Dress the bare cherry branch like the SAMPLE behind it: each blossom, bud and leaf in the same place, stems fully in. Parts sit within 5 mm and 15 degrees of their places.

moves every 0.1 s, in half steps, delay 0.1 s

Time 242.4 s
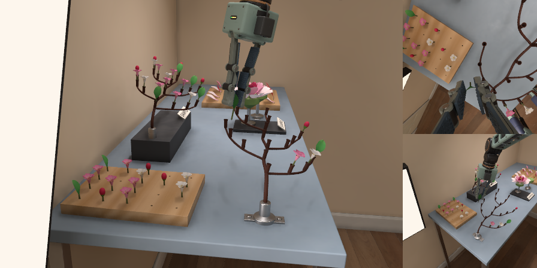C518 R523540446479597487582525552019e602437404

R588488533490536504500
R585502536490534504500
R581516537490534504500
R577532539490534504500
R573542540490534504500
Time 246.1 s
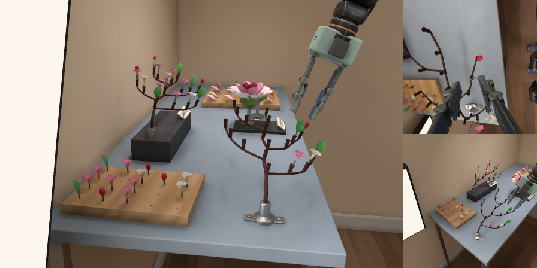C518 R562549466464593492593535495035e616434405

R445424474510466496500
R423442464510464496500
R412464461508464494500
R403482462511464494500
R399498463510462496500
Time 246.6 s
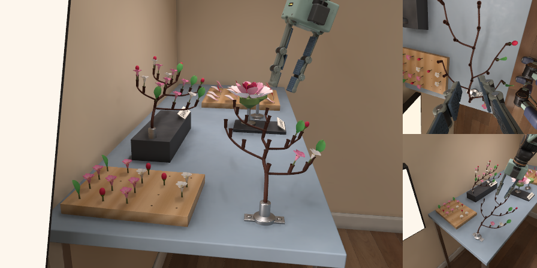C518 R539535456473596491590528533035e612433400

R399512463510462496500
R401522464511464497500
R403528464511464497500
R405532466511464497500
R406538470511464497500
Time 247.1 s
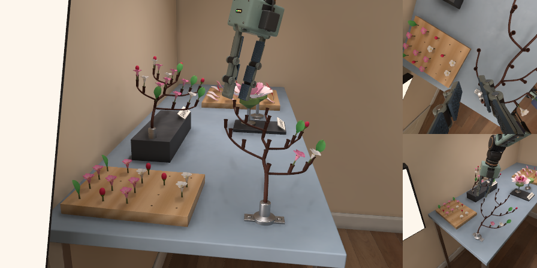C518 R515541447480598492576521562035e596440406

R408542471511464497500
R408546471510464496500
R412550473510464496500
R412556476511464497500
R415558478511464497500
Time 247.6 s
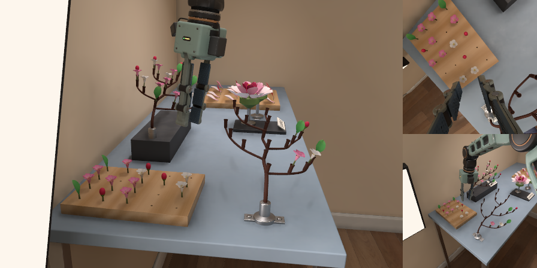C518 R490554440487599495551511586035e575455409

R416562480511464497500
R419566483511466497500
R423570484511466497500
R432566487508472500500
R450556491506484500500
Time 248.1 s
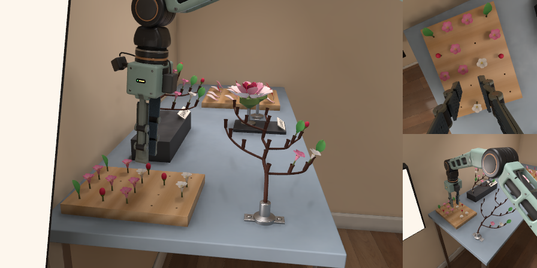C518 R469572435492600501521501598035e556479408

R473536496504492501500
R489516500
R497500503500500503500
hold
R500500500
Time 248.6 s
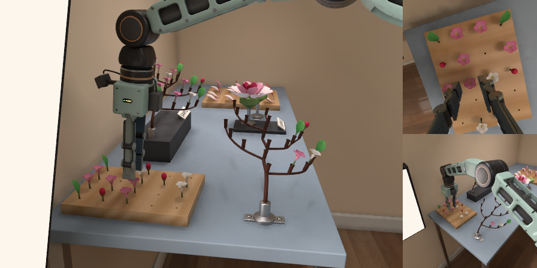C518 R465577434491600502518500598035e553485408

R500504500
R500512500
R499522501
R499528501
R500526500
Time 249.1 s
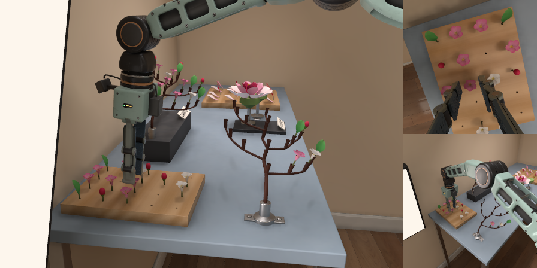C518 R465582434491600502518500598035e552487408

R501522501
R500514500
hold
hold
hold
R500500500500500500488
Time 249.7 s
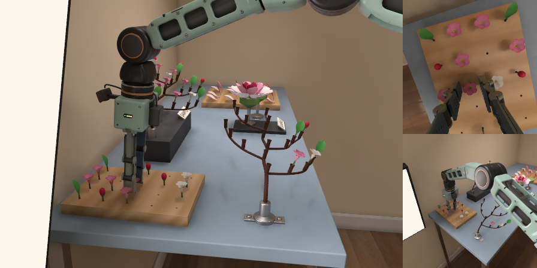C518 R465584434491600502518500598035e552488408

hold
hold
hold
R500488500
R500468500
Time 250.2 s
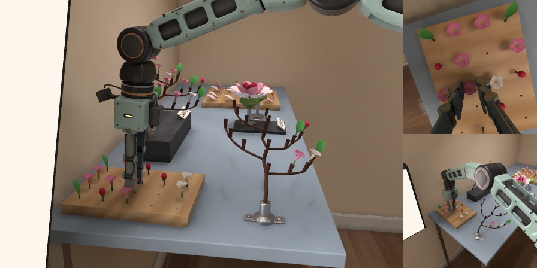C518 R465583434491600502518500598025e552487408

R506446503499504501500
R514428505497510500500
R527420512496520501500
R541424518493530504500
R555430523492536506500
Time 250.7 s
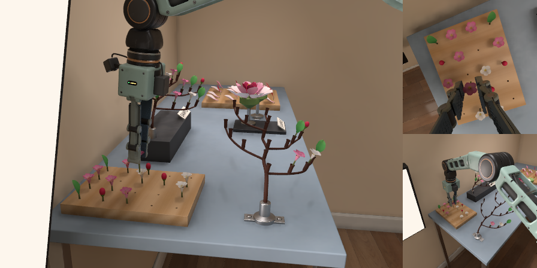C518 R471565437489599501532503595025e559473408

R565440525490536504500e564426515
R571446525490536504500
R572450526490538504500
R575450523490538504500
R578454523490538504500
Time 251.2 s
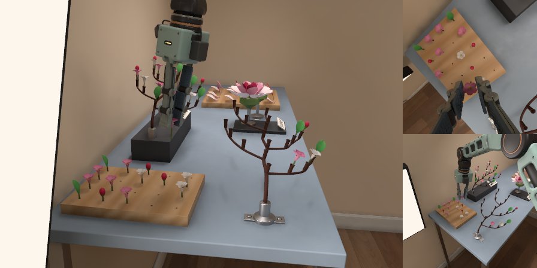C518 R490550443483599497562513577025e577454410

R579458522492536506500
R579460519492536503500
R584462517492538503500
R585468516490536504500
R586476517490536504500
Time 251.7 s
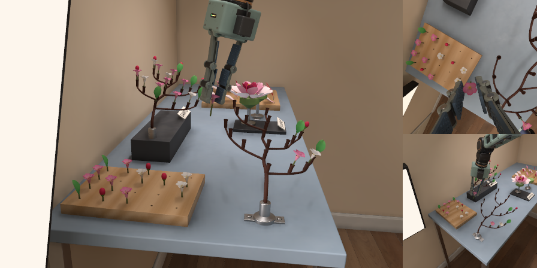C518 R512539449476597497584522549025e596440404

R588484519492536503500
R591494516492536503500
R588506513492536506500
R586520512492536506500
R585532510492536503500
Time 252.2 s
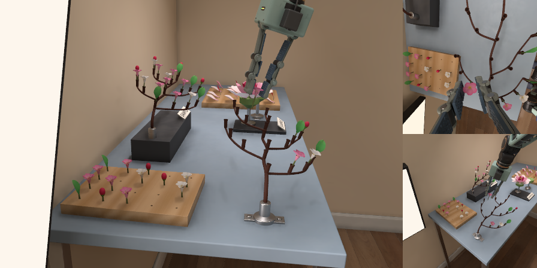C518 R539540453470595499595530512025e612433397

R579544510492536503500
R575556509490536504500
R564556506493530504500
R548554505496518501500
R527538501499508499500
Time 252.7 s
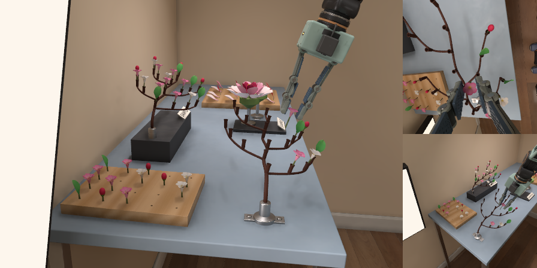C518 R556554455466594501593533486025e616432397

R511518500
hold
R500500500
hold
R497504500
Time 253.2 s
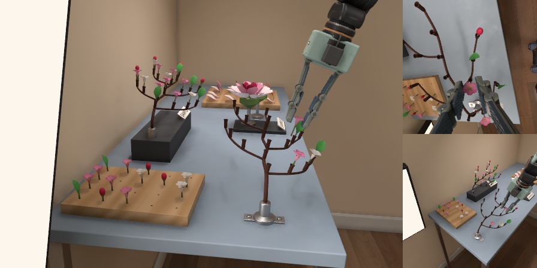C518 R556555455467594501593533485025e616432397

R494508500501500501500
R492516500
R492522500
R493524499
R493522499
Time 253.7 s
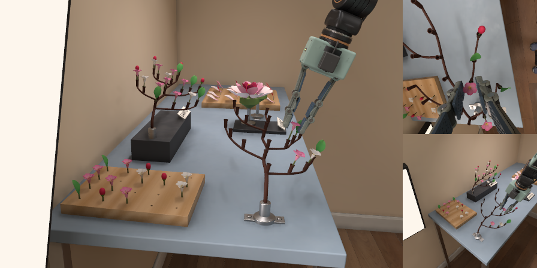C518 R555560455466594502593533485025e614433400

R496514499
R499506499
hold
hold
R500502500499500501510
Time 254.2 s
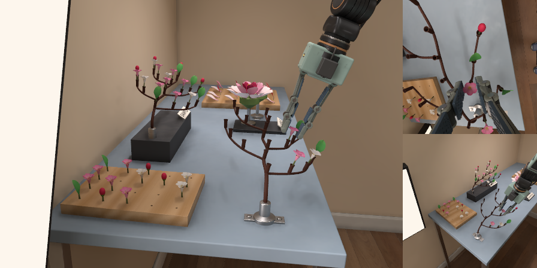C518 R554561454466594502593534485025e613434401

hold
R499502501500500500500
hold
R503488500
R510468501
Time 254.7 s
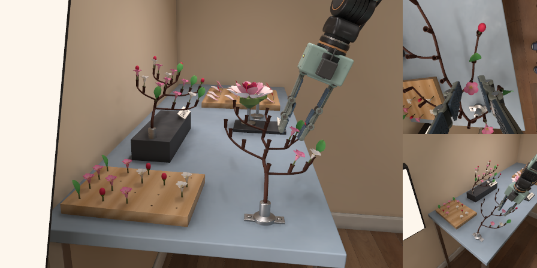C518 R554561454466594501593534485035e613433401

R506446503501494499500
R493430501503482497500
R475428497504472493500
R456436493506466491500
R439454491507464493500
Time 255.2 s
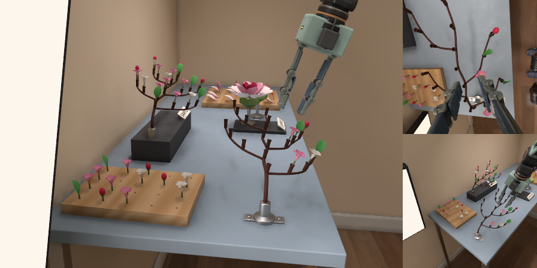C518 R550544454470595499595530504035e616431395

R429468489506464494500
R426482487504464493500
R422494485506464494500
R421504487506464494500
R422512485506466494500
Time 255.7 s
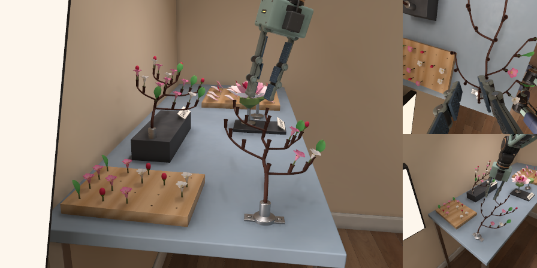C518 R527540451478597494588522541035e605436401

R423520487508466494500
R425524488508464494500
R428528488506464494500e447536532
R429532489506464494500
R429536489506464494500
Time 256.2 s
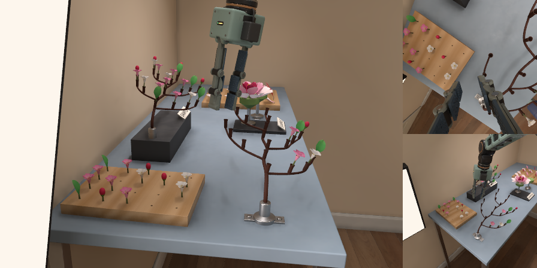C518 R509546447486599494572515568035e589445409

R432538489507466496500
R432542489507464496500
R435546492507464496500
R439550494507464493500
R442554494507464493500
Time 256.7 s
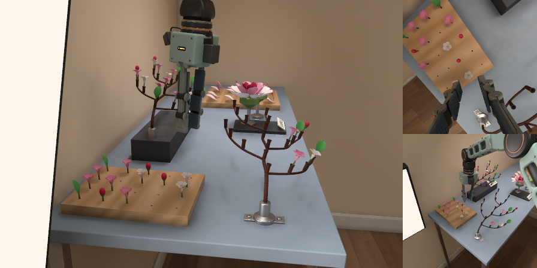C518 R491558445494600496546506589035e571461413

R448562494507464496500
R456568496507464496500
R467564496507472496500
R480560497504482499500
R490542499503490500500
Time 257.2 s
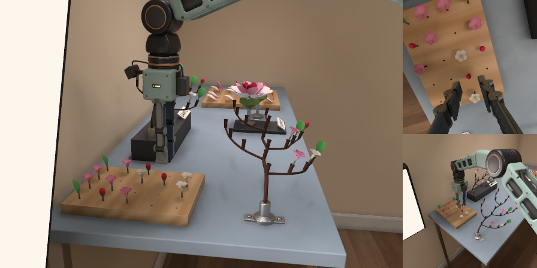C518 R481576444500600500520500598035e559478414

R497520500
hold
hold
hold
hold
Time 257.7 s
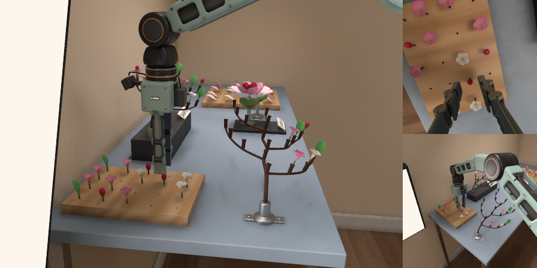C518 R480578444500600501518499598035e558479414

R499508501
R499518501
R500526500
R500528500
R500524500
R500518500
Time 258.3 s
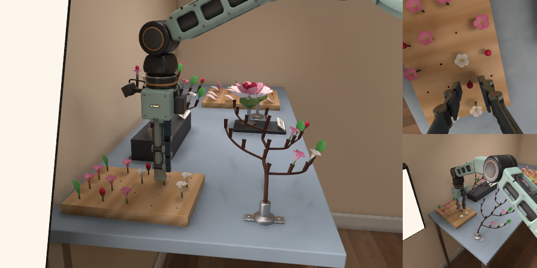C518 R480584444500600501518500598035e557482414

hold
hold
hold
R500500500500500500475
hold
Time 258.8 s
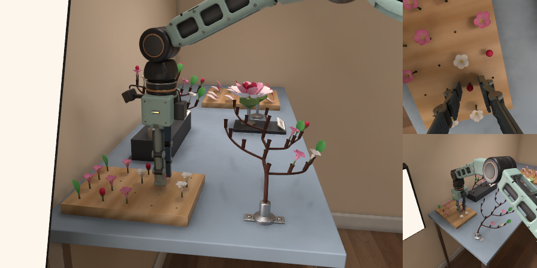C518 R480585444500600501518499598034e557483414

hold
hold
hold
R500500500500500500497
hold
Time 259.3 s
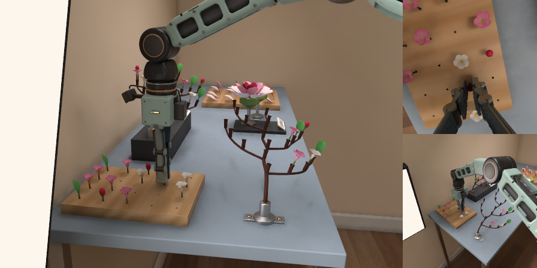C518 R480585444500600501518499598010e557483414

hold
R500490500
R500470500
R503446503497504500500
R507428507497512500500
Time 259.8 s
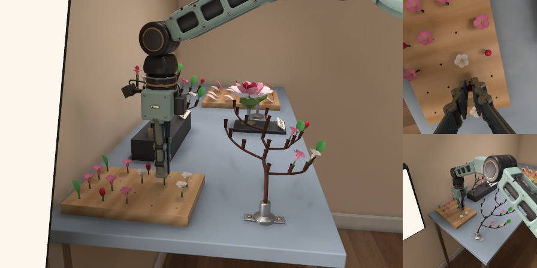C518 R481577444500600500520500598010e558480414

R514424517494520500500
R523424528492530500500
R533432538489536500500
R540440542489536500500
R544446546489536500500
